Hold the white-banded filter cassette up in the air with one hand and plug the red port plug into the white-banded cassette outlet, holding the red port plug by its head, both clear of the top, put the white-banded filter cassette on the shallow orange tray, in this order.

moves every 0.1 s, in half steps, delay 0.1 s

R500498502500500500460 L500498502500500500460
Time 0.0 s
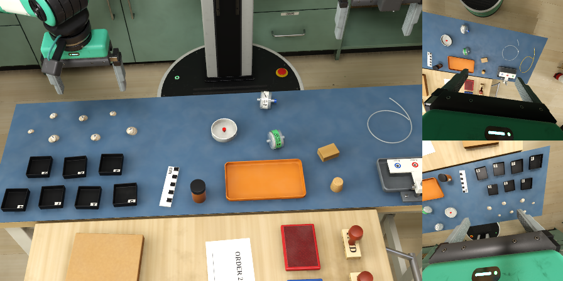C554 R433679409500600500400500497110e375663471 L562659418500600500600500502110e625643476

R512510506500500500460e502496498 L490510508500490502460e502496502
R532528513500502500460e500486498 L472532517500474504460e508488508
R556550519500504500460e500478498 L451558529502456506473e510478512
R575570526498506500463e506470492 L433580539502442510500e510486510
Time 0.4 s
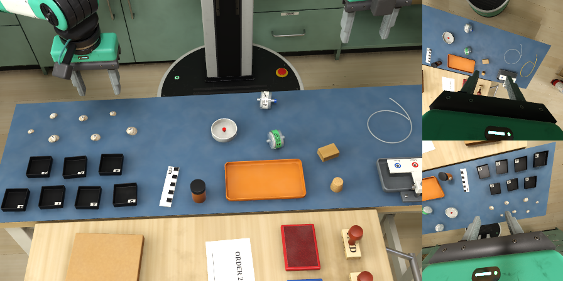C554 R437684410500600500400500498047e374661471 L558664420498600500599502515054e626642477

R585582530500508500500e520486484 L423594542504434512500e502512500
R589586530500508498500e537516475 L421600544506428512500
R591588530500506498500 L421602544510422512500
R589586530500506498500 L423602542510420514500e486566484
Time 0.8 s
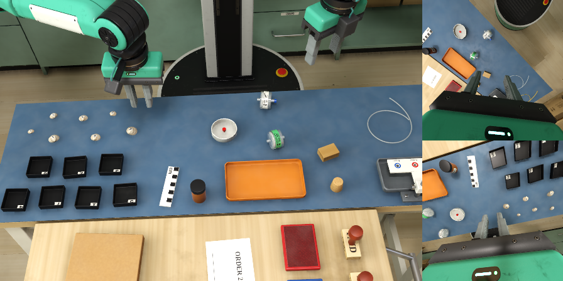C554 R453700415499600500400499503020e378659468 L544682428491600501583507556053e627643477

R583578530500508500500 L423604542512424514500
R571566526498508500500 L425604542512428512500
R554550519498506498500 L433596539512436510500
R536534513500504498500 L443586533512444510500
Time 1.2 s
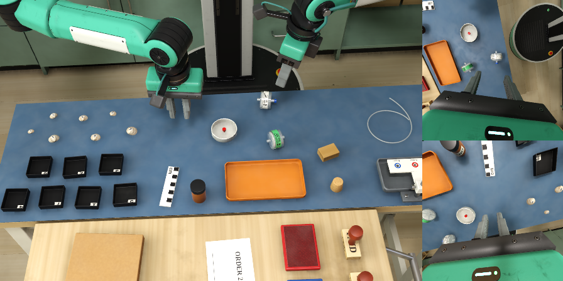C554 R471717421499600500400499508020e388668463 L528705437482598502539506592053e623656474

R520516508 L462568521510460508500
L480546514506478504500
R500500502 L492524508
L496508504500498500500
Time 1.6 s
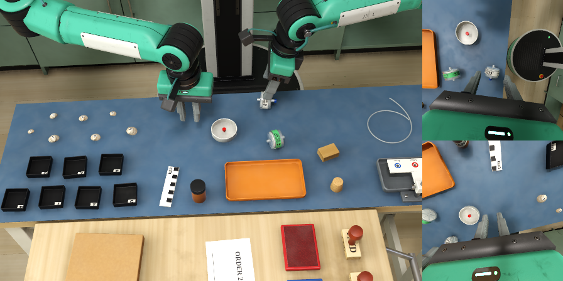C554 R476722422500600500401500510020e391671462 L519720442476597503509500600053e620666473

hold
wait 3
R500496504
hold
L500496504
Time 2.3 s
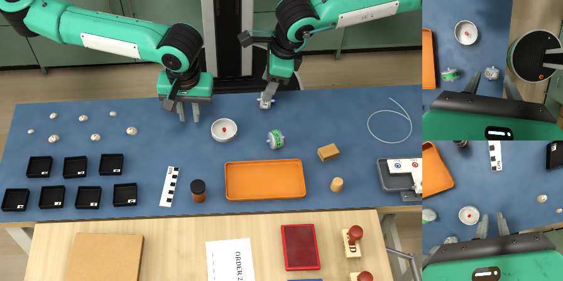C554 R476722422500600500401500510020e391671462 L519721442476597502508499600053e620667472

Le498494498
L500498502
hold
L500500500
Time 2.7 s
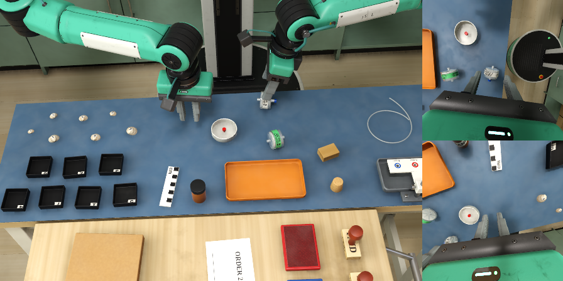C554 R476722422500600500401500510020e391671462 L519721442476597502508499600053e620666472

L500508500498502500500
L500520502498506500500
L498534502500508500500
L498542500500508500500
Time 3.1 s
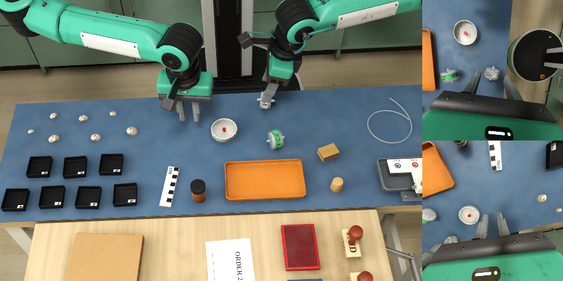C554 R476722422500600500401500510020e391671462 L519723442476597502510500599053e620667473

L498540500500506500500
L498532502498504500500
L500522502
L500512502500502500500
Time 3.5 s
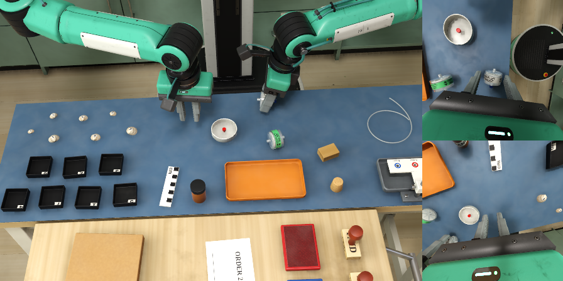C554 R476722422500600500401500510020e391671462 L518732442476597503515500599053e619671473

hold
hold
L500498502500500500460
L500498502500500500460
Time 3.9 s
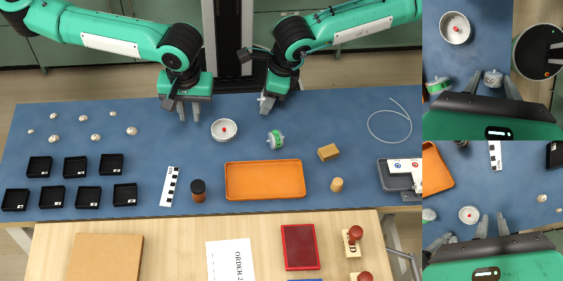C554 R476722422500600500401500510020e391671462 L519734442476597504516500599053e619672473

L500498502500500500460
L500498502500500500490
L500498502500500500490
R510500502 L500490502500500504490
R524504503 L498478502500498510500
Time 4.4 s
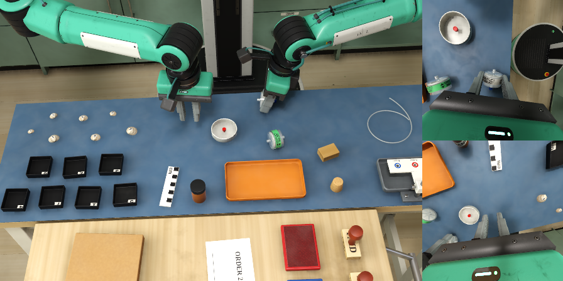C554 R476722422500600500401500510020e391671462 L519734442476597504516500599041e619672473

R546512503 L500462498502498522500e530496521
R564520503 L504448492503498534500e543502535
R568524503 L510444484505498544500e549510545
R558524503 L514444480507496548500
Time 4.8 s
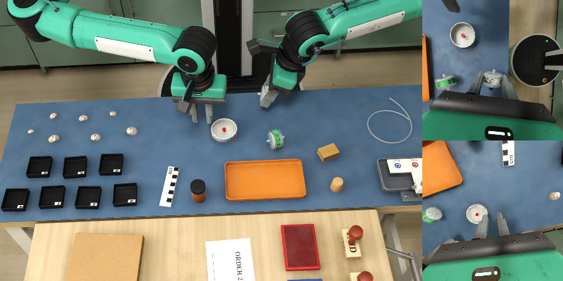C554 R483724423500600500401500510020e399673459 L518728441465594504515501599041e625672477

R538522503 L517448476507496550500
R522518502 L519454476507496548500
R508510502 L516464478505498544500
R502504502 L512474484503498536500
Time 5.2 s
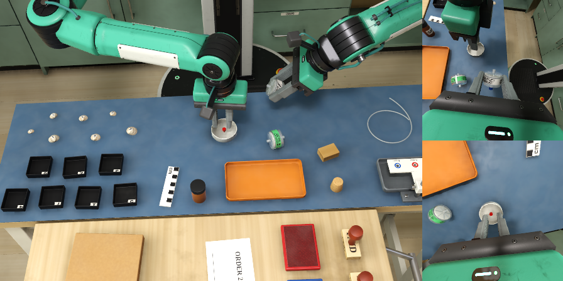C554 R494730423500600500401500510020e407675456 L522716436432573508511500599041e634677488

L506484492503498524500
hold
L498498502500500502500
hold
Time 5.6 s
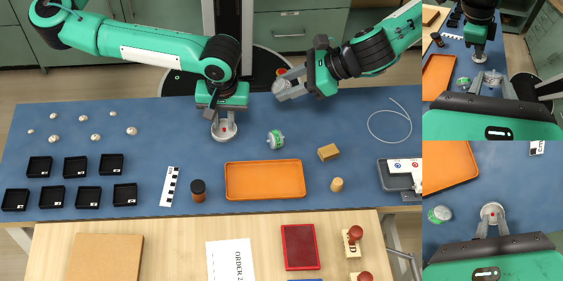C554 R495730423500600500401500510020e407676456 L524712433419558508510500600041e637681493

hold
L498498502
L496498502
L494498502
hold
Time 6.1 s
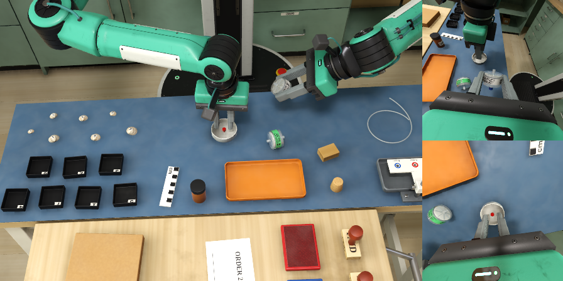C554 R495730423500600500401500510020e407676456 L524712433419558508510500600041e637681493

hold
hold
R498508500
R498518500
R500518502
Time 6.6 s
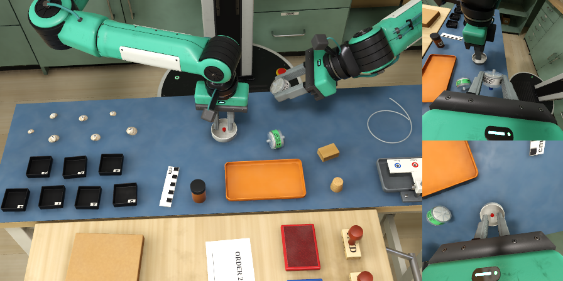C554 R495732423500600500401500510020e407676457 L524712433419558508510500600041e636681493

R500512502
hold
hold
hold
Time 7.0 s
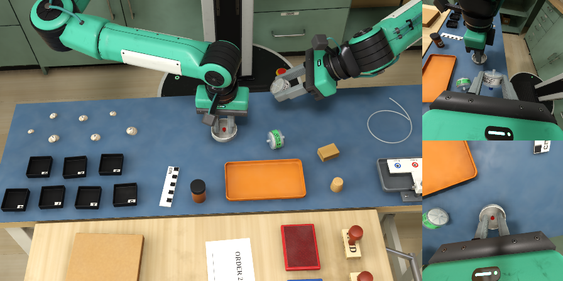C554 R495734423500600500401500510020e408678457 L524712433419558508510500600041e636681493

R498498502500500500480
hold
hold
hold
R500490502498500498500
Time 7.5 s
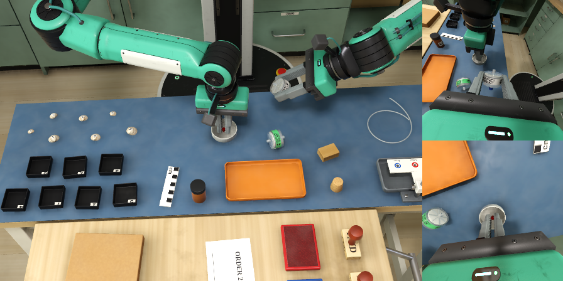C554 R495734423500600500401500510008e408678457 L524712433419558508510500600041e636681493

R502472504498500494500
R508448506498500482500
R520428512497500464500
R530418521495500450500
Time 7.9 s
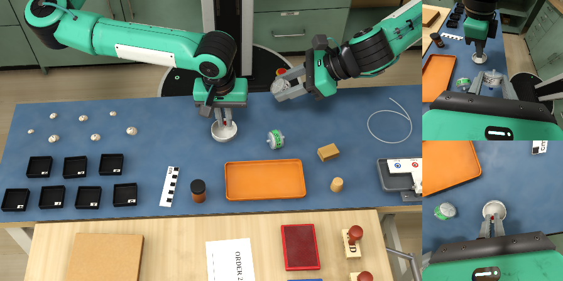C554 R496727423510600499401510510007e405676457 L524712433419558508510500600041e636681493

R539418527495500440500
R547422533493500436500
R557428535493500436500
R561442533495500442500
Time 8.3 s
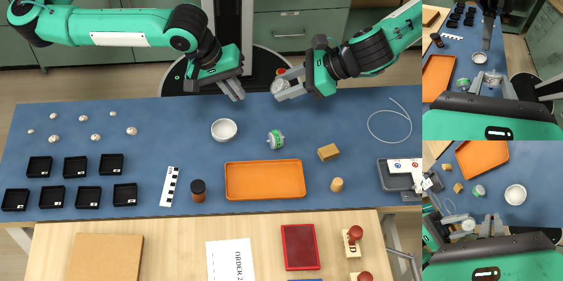C554 R504712428546589495412546509007e393680463 L524712433419558508510500600041e636681493

R559464527495500450500
R548486519497500464500
R532500511498500480500
R518504504
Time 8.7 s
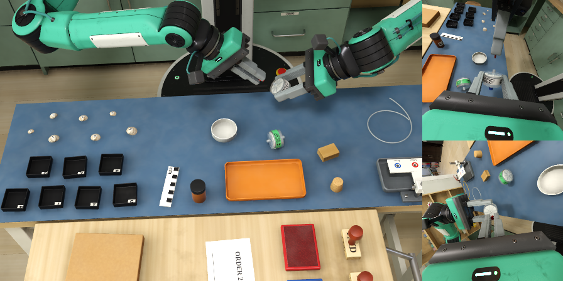C554 R517703434575566492435575507007e391690469 L524712433419559508510500600041e636681493

hold
R500500502
hold
hold
R506502502500498500500
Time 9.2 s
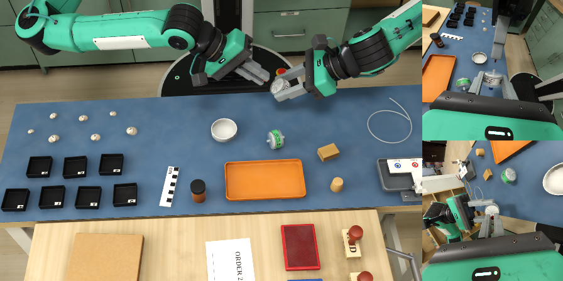C554 R518704434576565492436576507007e392692469 L524712433419558508510500600041e636681493

R512506502
R510508502
R506506500498500500500
R504502502
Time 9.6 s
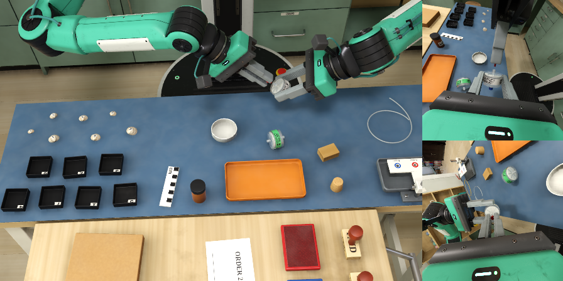C554 R520705434576565493436576506007e393693468 L524712433419558508510500600041e636681493

R504502502
R506504502
R508506500
R508508500
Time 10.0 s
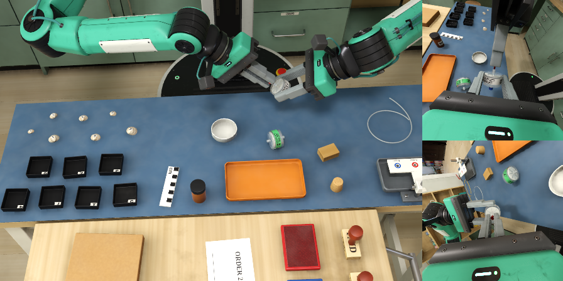C554 R522706434576564492436576506007e394694468 L524712433420559508510500600041e636681493

R510508500
R510510502
R512510502
R512512502
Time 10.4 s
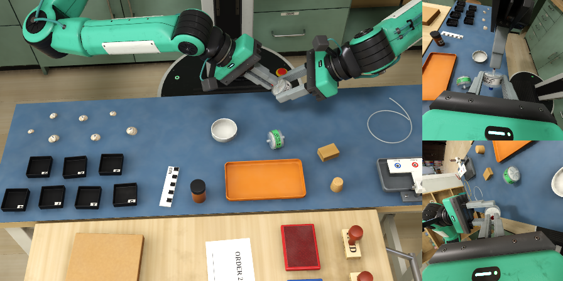C554 R523707434576565492436576506007e396694468 L525713433420559508510500600041e637681493

R512512502
hold
R506506502
R500502504
R496498504
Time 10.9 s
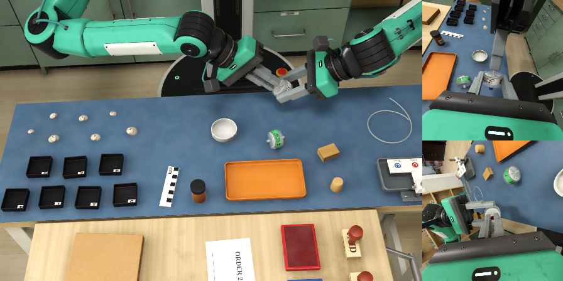C554 R524708433576564492436576506007e397695468 L525713433420559508510500600041e637681493

R492494504
R490494504 L494494504
hold
R496496502
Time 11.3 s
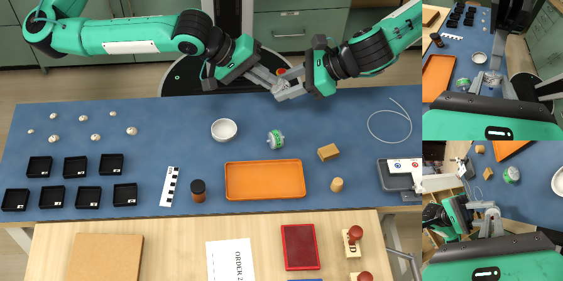C554 R523707434576564492436576506007e395694468 L524712433419559508510500600041e636681493

hold
hold
R496498502500500500520
hold
hold
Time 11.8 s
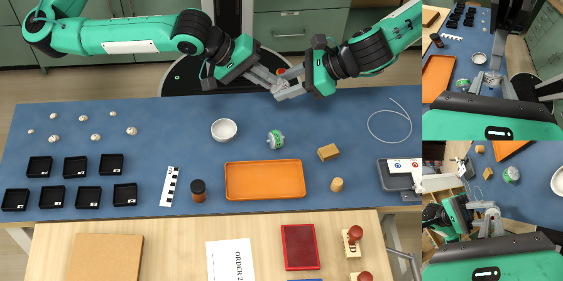C554 R523707434576564493436576506009e395694468 L523712433419558508510500600041e636681493

hold
R498496502
R488488504
R472478503 L498498498
R452470505 L495500474498500494500
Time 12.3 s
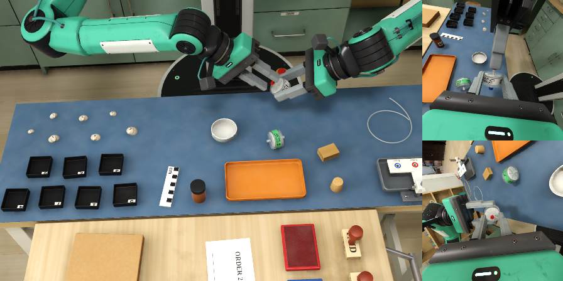C554 R521706434576565493436576506027e394693468 L524712433419558508510500600041e636681493

R438464509 L489502446498500486500
R430466508 L484508410499500472500
R430470508 L483516384497500456500e410454400
R438478507 L485524374493500446500e390442394
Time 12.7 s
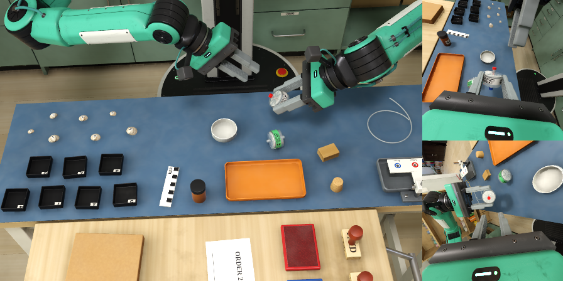C554 R511700435576565492436576506027e384690472 L522713425424564508510500599041e629679483

R448482507 L487532376491498442500e376444401
R462488507 L492544398493498444500e378452419
R476492505 L498548422493500448500
R490496504 L501544454495500462500
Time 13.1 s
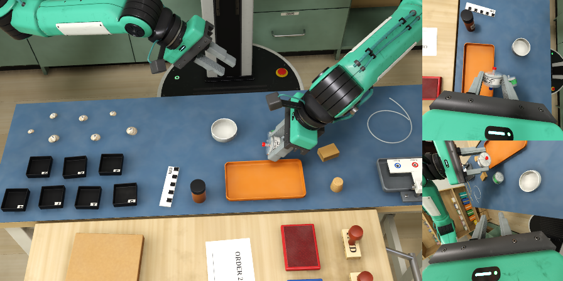C554 R498696436576564492436576506027e375687478 L519721396458590505510499599041e604668464

L502534480496498478500
L504520496
L504506502498500498500
hold
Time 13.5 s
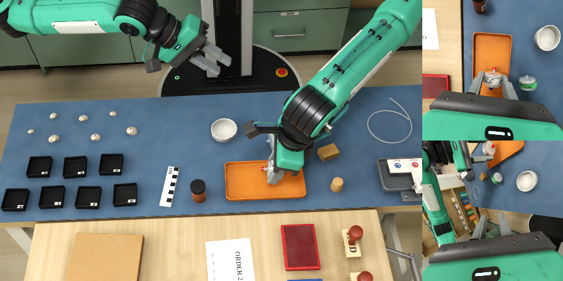C554 R496696436576564493436576506027e374686479 L519728389476597503510500600041e594666459

L500498502
hold
L500504502
L502512502
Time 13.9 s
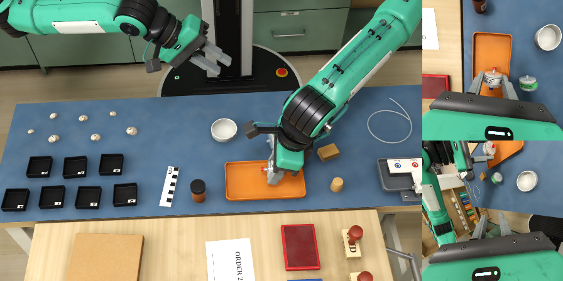C554 R496696436576565493436576506027e374686479 L519729389476597502510500600041e594666459

R500498502 L502518504
L500520502
L500514502
L500508502
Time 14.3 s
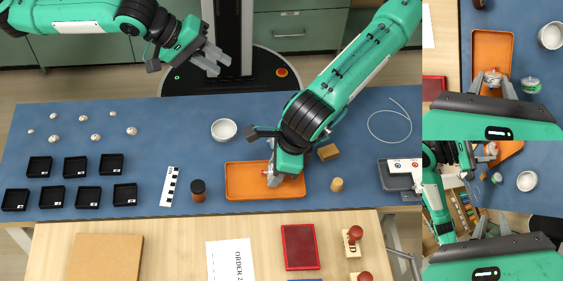C554 R496696436576565493436576506027e374686479 L519732389476597502510500600041e593668459

hold
hold
hold
L502504502500500500514
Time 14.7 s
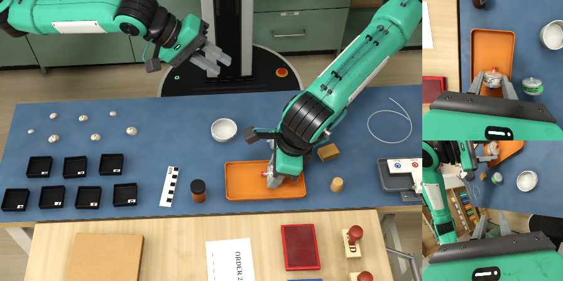C554 R496696436576565493436576506027e374686479 L519733389476597502510500600041e593669459

R502498502
L500500502
hold
L500486504
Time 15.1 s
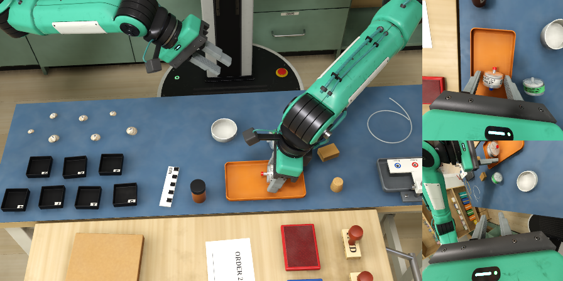C554 R496696436576565493436576506027e374686479 L519734389476597502510500600055e593669459

L502470504
L502448506
L504426512e508464496
L506414518e514454498
